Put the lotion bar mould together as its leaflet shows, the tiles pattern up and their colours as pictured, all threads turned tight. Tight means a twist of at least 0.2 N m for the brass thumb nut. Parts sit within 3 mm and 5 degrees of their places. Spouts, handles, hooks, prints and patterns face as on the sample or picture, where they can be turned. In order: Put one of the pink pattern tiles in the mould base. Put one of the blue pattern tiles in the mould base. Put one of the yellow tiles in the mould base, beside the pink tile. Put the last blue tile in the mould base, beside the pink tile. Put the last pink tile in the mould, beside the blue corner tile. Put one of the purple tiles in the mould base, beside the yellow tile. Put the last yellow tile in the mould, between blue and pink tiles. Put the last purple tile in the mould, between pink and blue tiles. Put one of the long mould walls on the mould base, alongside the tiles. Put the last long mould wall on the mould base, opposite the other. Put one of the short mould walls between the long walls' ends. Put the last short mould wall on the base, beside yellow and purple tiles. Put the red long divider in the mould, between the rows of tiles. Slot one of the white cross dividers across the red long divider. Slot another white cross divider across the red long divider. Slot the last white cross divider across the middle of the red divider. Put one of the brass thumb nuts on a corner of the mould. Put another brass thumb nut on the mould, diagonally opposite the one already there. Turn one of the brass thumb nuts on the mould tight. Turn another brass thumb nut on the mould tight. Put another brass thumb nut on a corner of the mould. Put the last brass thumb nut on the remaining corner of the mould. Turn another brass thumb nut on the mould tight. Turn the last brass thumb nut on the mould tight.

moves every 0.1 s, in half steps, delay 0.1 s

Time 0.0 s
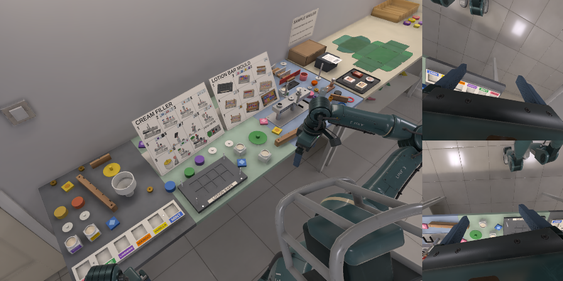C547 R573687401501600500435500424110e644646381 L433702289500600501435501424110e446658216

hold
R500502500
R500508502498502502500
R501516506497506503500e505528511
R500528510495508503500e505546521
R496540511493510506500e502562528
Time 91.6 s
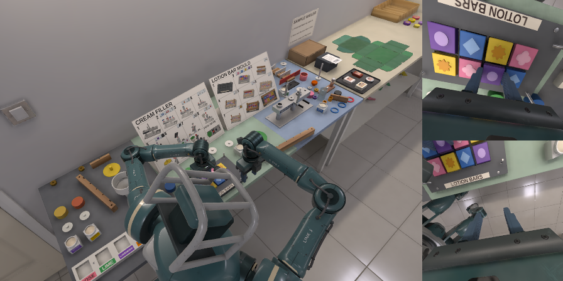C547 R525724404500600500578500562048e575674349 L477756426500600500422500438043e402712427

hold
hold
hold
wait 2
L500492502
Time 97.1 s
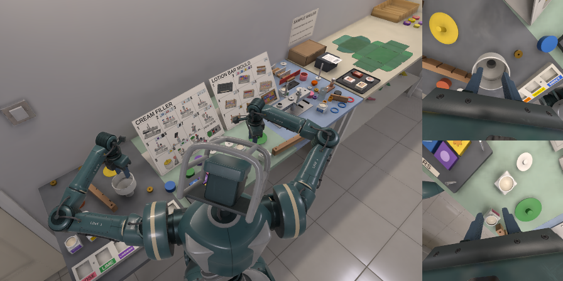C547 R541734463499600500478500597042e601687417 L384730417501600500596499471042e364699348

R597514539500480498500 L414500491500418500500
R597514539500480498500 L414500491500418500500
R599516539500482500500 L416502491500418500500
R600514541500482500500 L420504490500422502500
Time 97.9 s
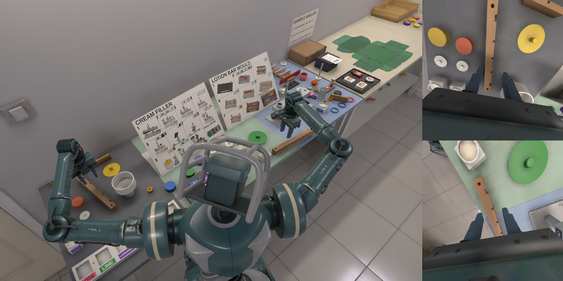C547 R584740481500600500451500587042e609693411 L350735412501600500566499575042e363701341

R545522518500490500500 L492550500
R523518511502494500500e498498502 L498536500500500500500
R509514504 L500520500
R502506502 L500508500
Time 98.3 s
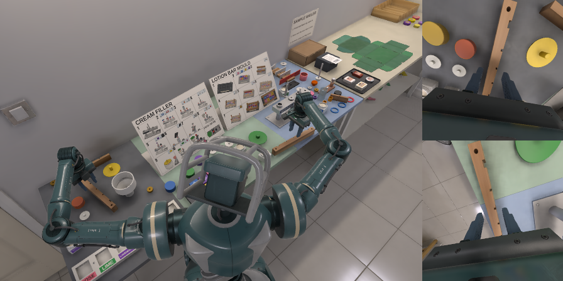C547 R593745485499600500446499584042e608694411 L347744412501600500561499579042e363701339

hold
hold
hold
R500504500 L502506500
R502512498 L504514501
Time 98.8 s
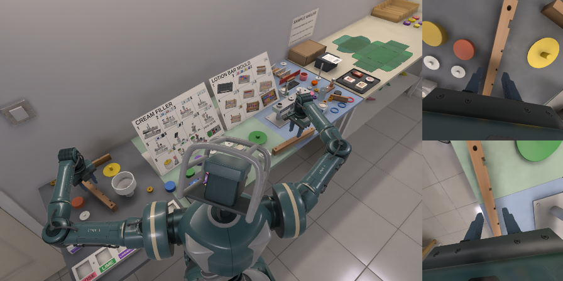C547 R593745485499600500446499584042e608694412 L348745412501600500561499579042e363701339

R503524497 L504524501
R505532497 L504532499
R505536497 L504536499
R504538499500502500500 L504536499
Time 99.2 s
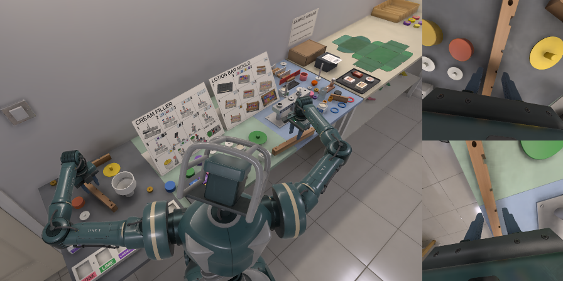C547 R593751484499600500446499584042e609696411 L348751412501600500561499579042e363702338

R502534500 L502532500
R500526500 L500526500
R500518500 L500518500
R498512500 L500512500
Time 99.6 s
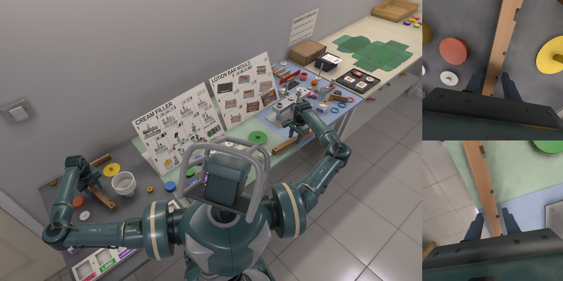C547 R594758484499600500446499584042e609698411 L349758412501600500561499579042e363702338

hold
hold
hold
R500500500500500500460 L498500502500498500460
R500500500500500500460 L498500502500498500460
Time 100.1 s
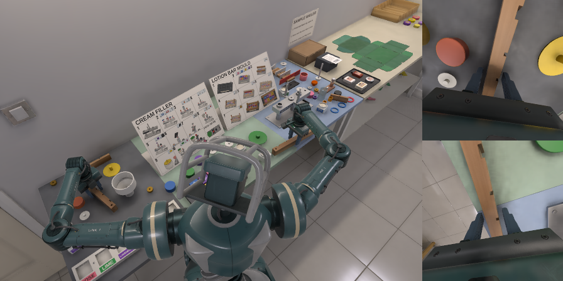C547 R593759484499600500446499584042e609699411 L349759412501600500561499579042e363702338

R500500500500500500460 L500500500500500500462
hold
hold
hold
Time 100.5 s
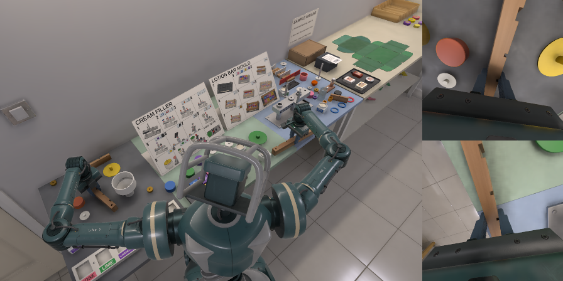C547 R593759484499600500446499584025e609699411 L349759412501600500560499580025e363702338

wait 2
R502490500 L500488500
R502476502 L500472500
R506452507 L500448500
R507434511 L500428500
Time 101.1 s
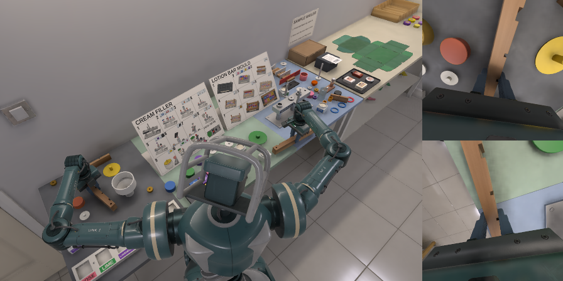C547 R594754485499600500446499584025e609697411 L349753412501600500560499580025e363702338

R504428509 L500412500
R499432504 L504404499500502500500
R479446490500498500500 L516414498500510502500
R457466473e505492495 L533432499500522502500e500486510
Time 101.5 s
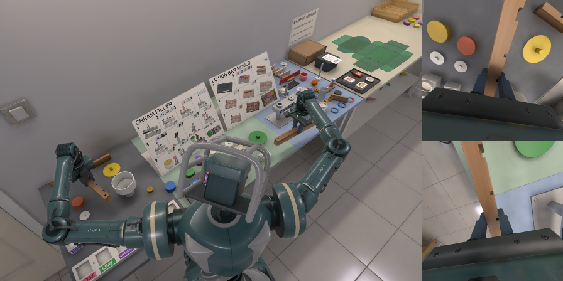C547 R593739485499600500446499584025e608692412 L350733412500600501563499578025e363700341

R436482455500498498500e519492477 L555454500500536500500
R422492444e521490475 L578468499500550500500
R416496439500498500500 L592486497498558500500
R416500439498496502500 L598498498500562498500
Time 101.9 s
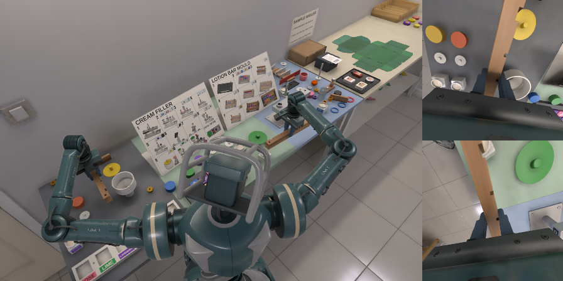C547 R577737474501600501445500583025e611691408 L366726412500600500586500551025e363698342

R417498441 L602500497500566498500
R416498439 L604500497500568500500
R416498439500498500500 L602500499500566500500
R415498442500496500500 L602500499500564498500
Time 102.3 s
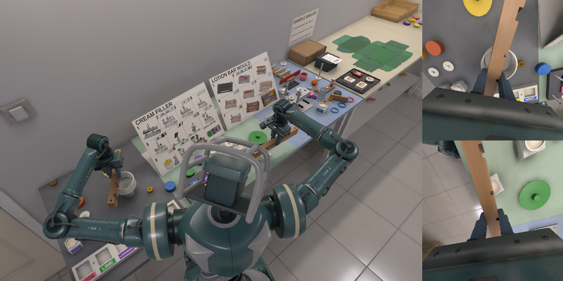C547 R559737460500600501443500582025e612691407 L389726412500600500600500502025e364698346

R415498442 L602500499500566498500
R414498440498496502500e476486522 L602500499500566498500
R414498440e471482525 L604500499500566500500
R414496440500498500500 L602502499500564500500
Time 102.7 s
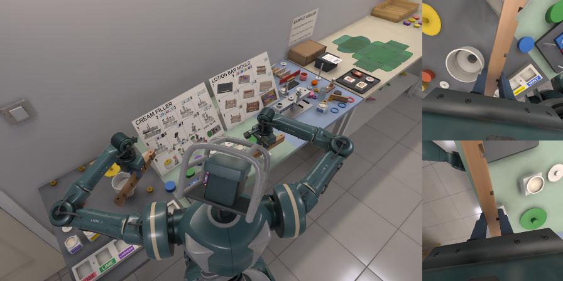C547 R540736446500600500441500581025e606688412 L412726411500600500588500453025e365697358

R417498441500498500500 L588510500500556498500
R417498441 L574522500500548498500
R414496440498496500500 L553534498500534500500
R416496439e436476535 L533542499500520500500
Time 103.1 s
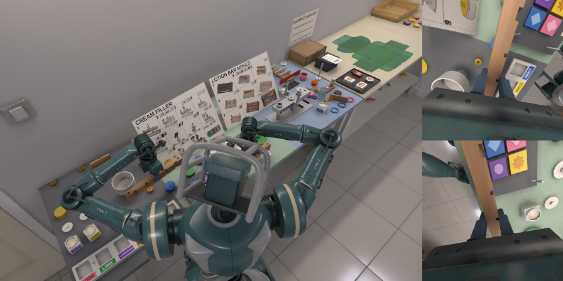C547 R521736433500600500440500580025e595685420 L428731411500600500565500424025e369697370

R414496440500496502500 L515536501
R416498439 L504526499500502498500
R421500442 L500514500
R429502449500498500500
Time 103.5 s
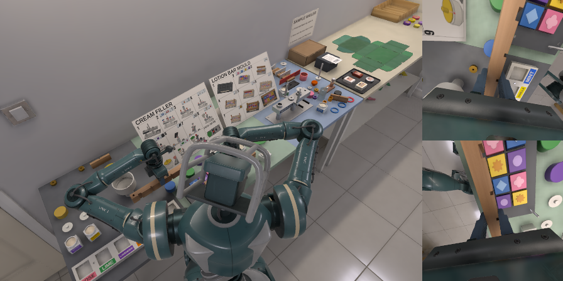C547 R503736419500600500438500579025e578680427 L430738411500600500562499422025e370700370

R444508462
R463512474
R480514486
R493510495
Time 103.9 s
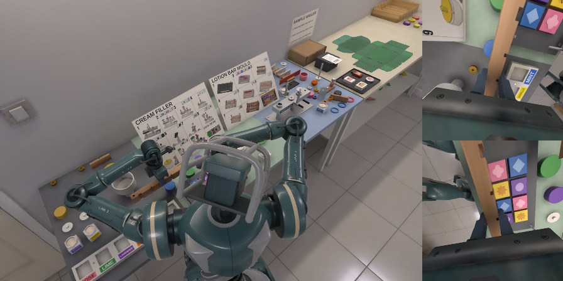C547 R494738413500600500438500578025e567680430 L430738411500600500562499422025e370700370

hold
R500500500500498500500
hold
hold
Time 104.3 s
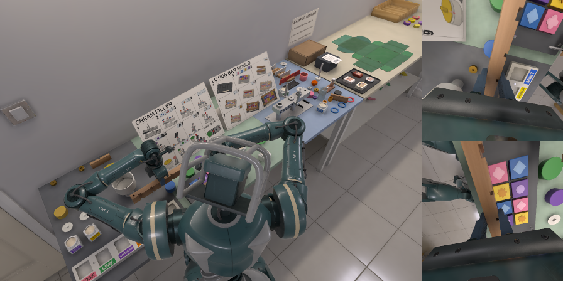C547 R494739413500600500437500578025e567680430 L430738411500600500562500422025e370700370

R502502500
R502504498
R501508496
R501512496
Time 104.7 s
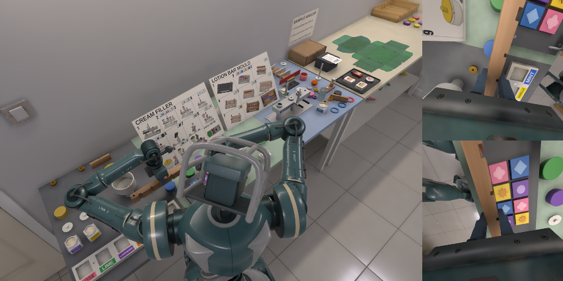C547 R494740412500600500437500578025e567681430 L430738411500600500562500422025e370700370

R502512498
R500512500
R502512500500500500500
R500506500
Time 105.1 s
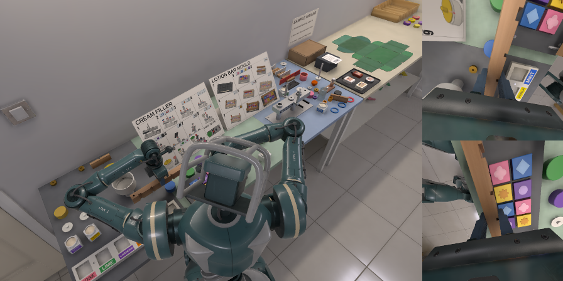C547 R494743412499600500437500578025e567683431 L430738411500600500562500422025e370700370

R500502500
hold
hold
hold
R500504500
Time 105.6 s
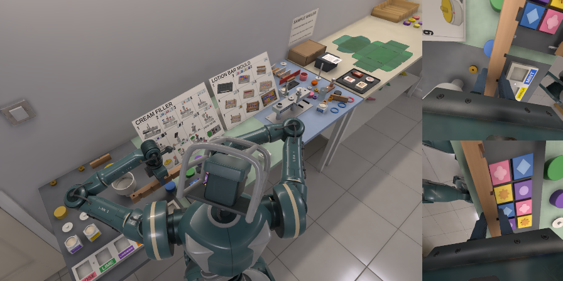C547 R494744412499600500437500578025e567683431 L430738411500600500562500422025e370700370

R500514500e498500500
R500526500
R500534500
R500536500
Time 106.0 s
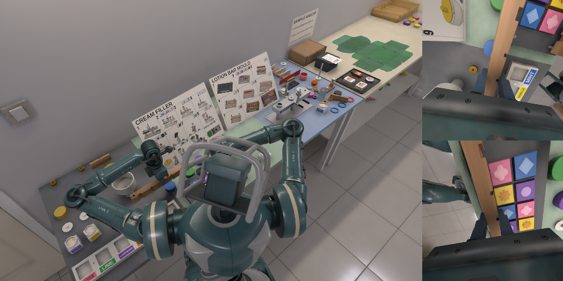C547 R494749412499600500437500578025e567685431 L430738411500600500562500422025e370700370

R502530500
R500518500
R500510500
hold
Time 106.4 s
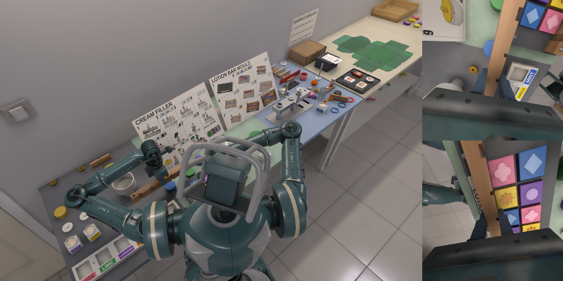C547 R494754412499600500437500578025e566688432 L430738411500600500562500422025e370700370

hold
R502502500500500500510
hold
R500500500
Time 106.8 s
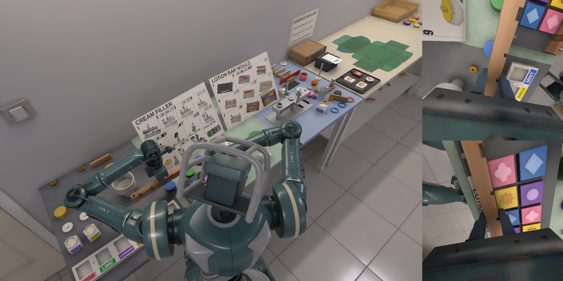C547 R495754412499600500437500578035e566688432 L430738411500600500562500422025e369700370

hold
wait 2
R500490500 L510498506
R502478500 L524496515
R505466495 L547496526
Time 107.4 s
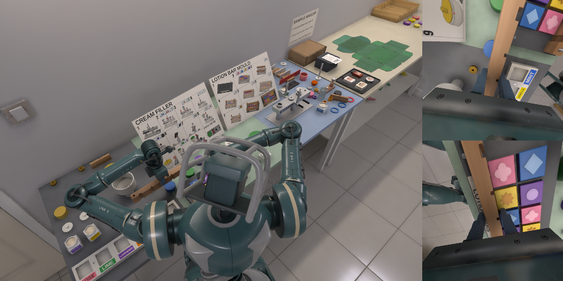C547 R494752412499600500437500578035e567687432 L432738412500600500562499422025e371700374

R509456488 L566496536
R521456475 L580494545
R530464462 L590494551e569478585
R537480455 L595494554e573470578
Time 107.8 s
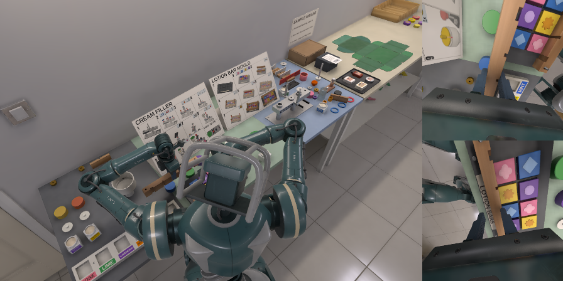C547 R498744408499600500437500578035e570682430 L447737421500600499562499422025e383698392

R536492453 L594494552e578478570
R526498463 L589496549
R517500478 L583500547
R508500490 L564506537
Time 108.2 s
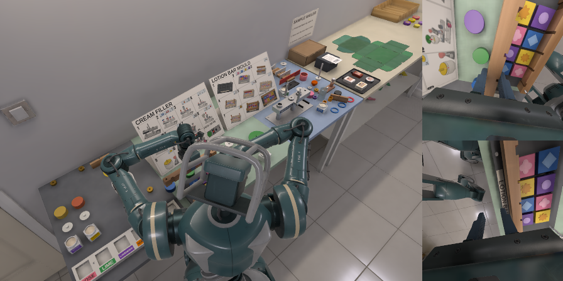C547 R505742399499600500437500578035e574680428 L467736433499600499563500422025e401694406

L545510527
L522512515
R500500500 L507510505
hold
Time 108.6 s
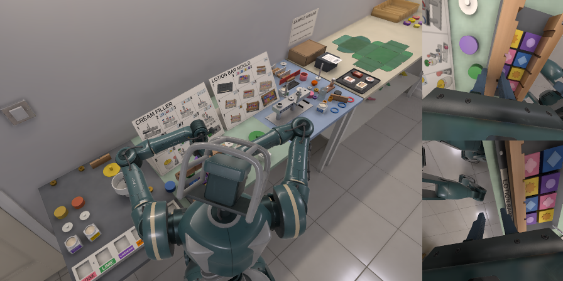C547 R505742399499600500437500578035e574680428 L475739438500600500562500422025e407695409

L500500500
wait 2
L500500500
L500504500
L500508502
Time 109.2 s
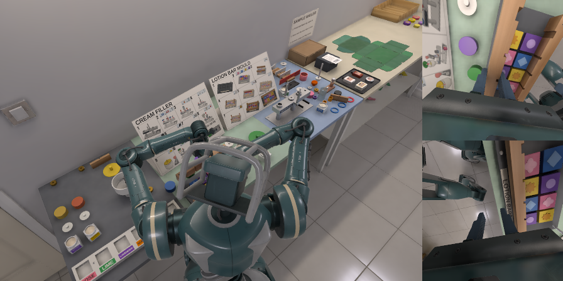C547 R505742399499600500437500578035e574680428 L476739438500600500562500422025e407696409

L502510502
L502512500
L500512500
L498508500
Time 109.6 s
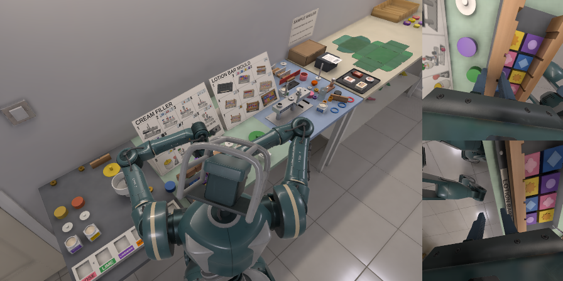C547 R505742399499600500437500578035e574680428 L476742438500600500562500422025e407697409

L500506500
hold
hold
hold
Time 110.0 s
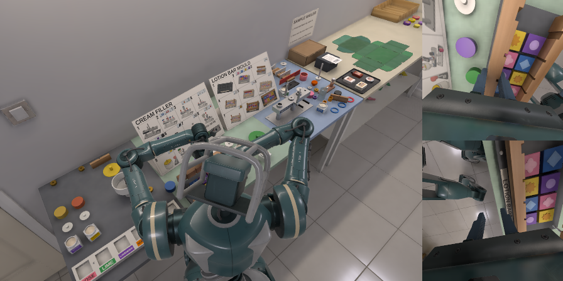C547 R505742399499600500437500578035e574680428 L476743438500600500562500422025e407698409

L500504500
L500514500
L500526500
L500534500
L500534500
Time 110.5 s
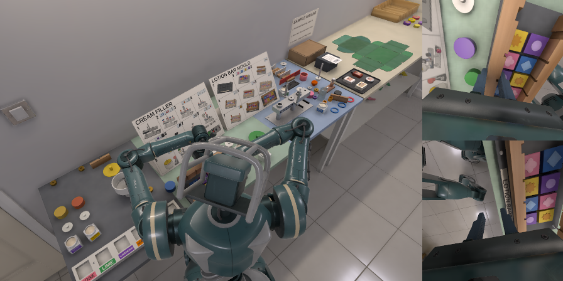C547 R505742399499600500437500578035e574680428 L476748438500600500562500422025e407701409

L500530500
L500518500
L500508500
hold
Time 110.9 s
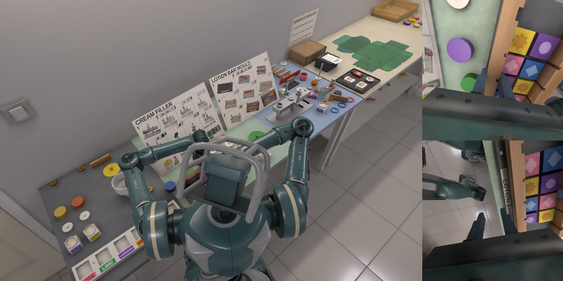C547 R505742399499600500437500578035e574680428 L476754438500600500562500422025e407703409

L500500498
hold
L500500500
L500500502500500498510
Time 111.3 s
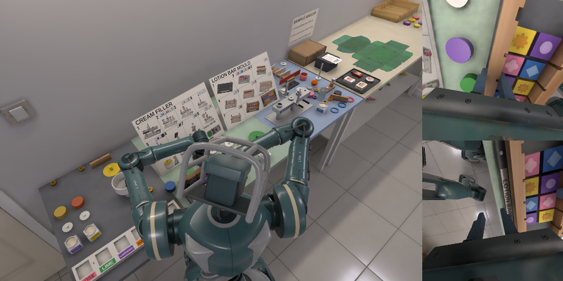C547 R505742399499600500437500578035e574680428 L476754438500600500562500422025e406703409

hold
L500500500
hold
hold
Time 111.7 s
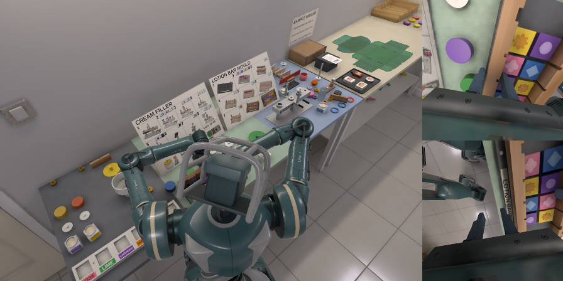C547 R505742399499600500437500578035e574680428 L476754438500600500562499422035e406703409

hold
L500488500
L498476500
L490462500500500502500
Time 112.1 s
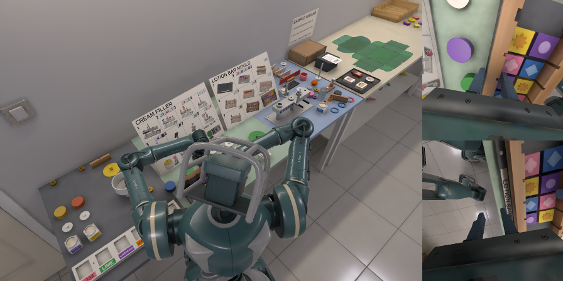C547 R505742399499600500437500578035e574680428 L476751438500600500562500422035e406702409

L477452499
L455456500502500502500
L431470502505500503500
L410486500505500503500
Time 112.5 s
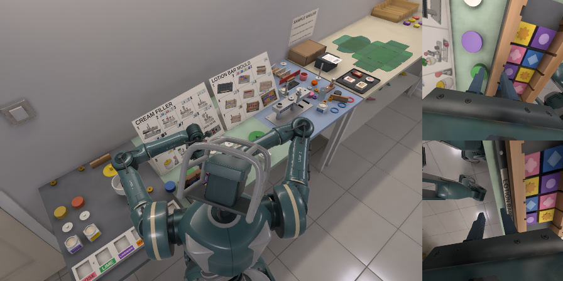C547 R505742399499600500437500578035e574680428 L466742438499600502562502422035e399698405

L398496501505500503500
L394500502503500505500
L396500501503500505500
L393500500505498505500
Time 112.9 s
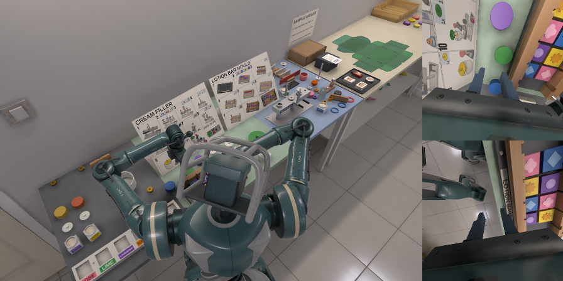C547 R505742399499600500437500578035e574680428 L443742438496600505562506422035e384698392

L391500500505498505500e443496431
L393500500505500505500
L394500502505500505500
L396500501503500503500
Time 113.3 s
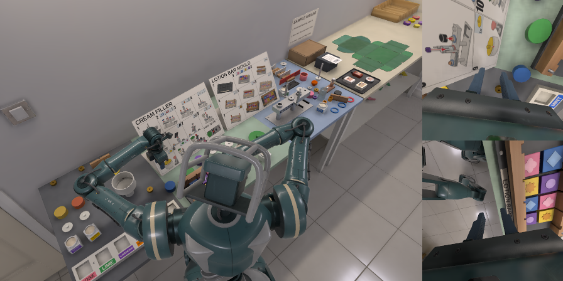C547 R505742399499600500437500578035e574680428 L419742438493599509562512423035e373698377

L394500502503500505500
L390502503505500505500
L394498502505500505500
L396498501505500505500
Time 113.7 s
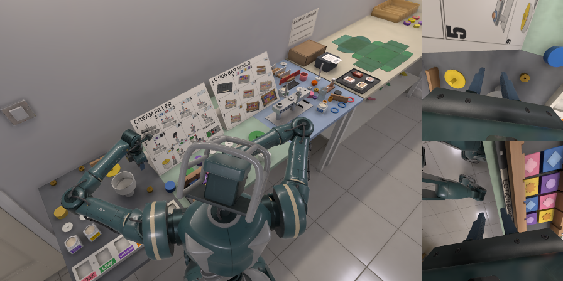C547 R505742399499600500437500578035e574680428 L395742438490599513562516423035e367699365

L396500501505500505500
L396500501505498503500
L396500501505498503500
L397500509505500505500
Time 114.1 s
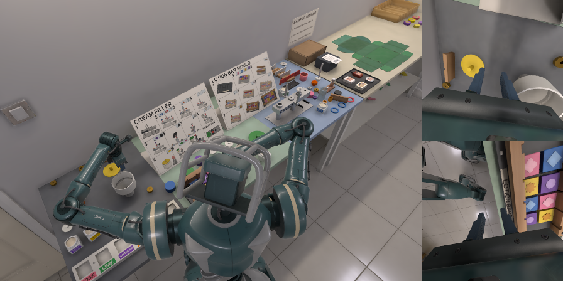C547 R505742399499600500437500578035e574680428 L371742438487598516562520424035e365700356

L403498522505500505500
L413496540505500505500e508494525
L423498557505500505500e513494548
L434500571505500505500e521492565
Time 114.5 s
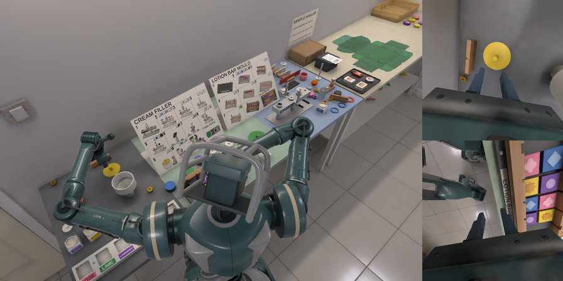C547 R505742398499600500437500578035e574680428 L351741446484597520561525425035e366699361

L443502575505500503500e528494576
L457506561505500503500
L471512544
L485514526
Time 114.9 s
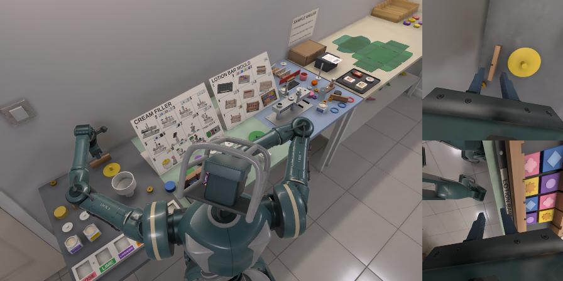C547 R505742399499600500437500578035e574680428 L340743459482596522561528426035e372699375

L496512511502500502500
hold
hold
hold
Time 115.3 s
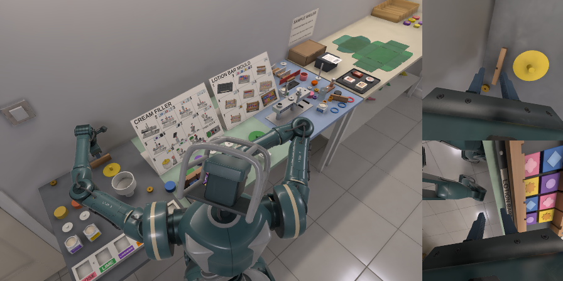C547 R505742399499600500437500578035e574680428 L339744460482596523560529426035e372700376

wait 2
L502506500
L502514500
L500524500
L500532500
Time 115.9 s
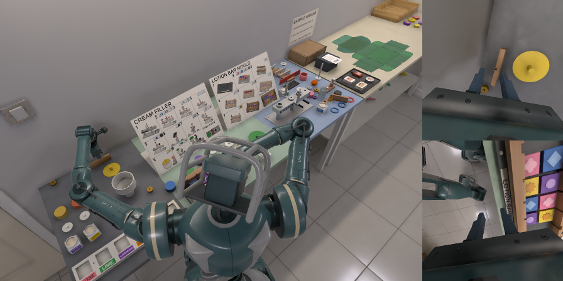C547 R505742399499600500437500578035e574680428 L340747460482596523560530426035e372701376

L502538500
L502538500
L500534498500498500500
L500526500
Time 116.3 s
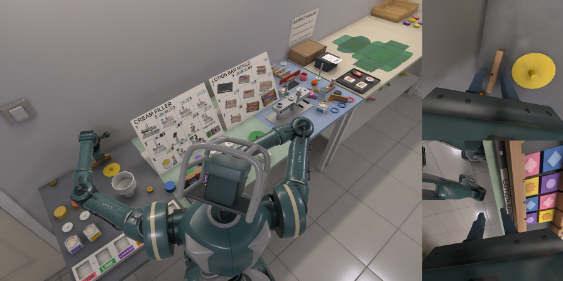C547 R505742399499600500437500578035e574680428 L340755460482596523561530426035e372704375

L500518500
L500510500
L500506500
L500502500
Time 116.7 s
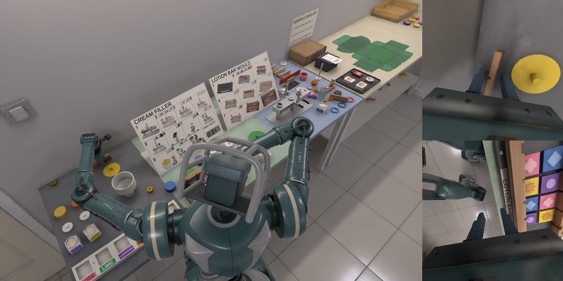C547 R505742399499600500437500578035e574680428 L340758460481596523561530426035e372705375

hold
hold
L502500498500500500465
L503500495
L503500495
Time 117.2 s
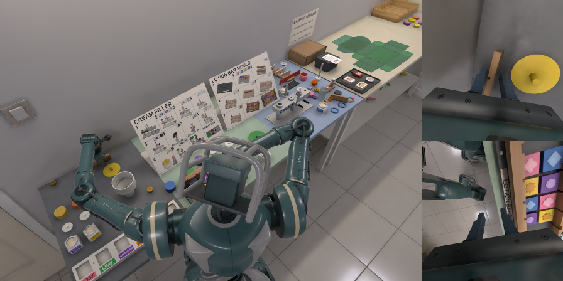C547 R505742399499600500437500578035e574680428 L340758459481596523561530426022e372705374

hold
hold
hold
hold
R504494507 L500490500
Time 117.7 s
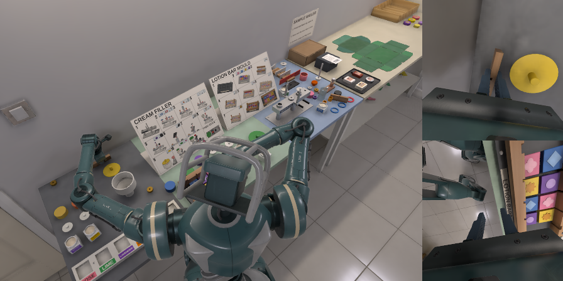C547 R505742399499600500437500578035e574680428 L340758459481596523561530426012e371705374

R510486518 L502476500
R517476531e534490486 L505456495
R524466544 L512440489
R530454559 L525434482498504500500
